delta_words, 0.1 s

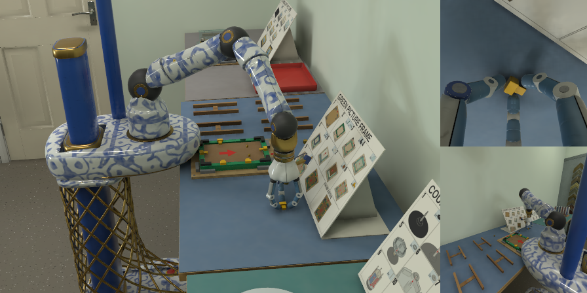R 152 883 1365, 0 100 -1, 8 -1 -100, 25, tips 0 -21 146, 18 10 147, -18 10 147. Base. Camera 901, -2 45 89, 100 4 0

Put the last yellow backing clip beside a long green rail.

R right 0 close 9t500504500i497498500m504498500
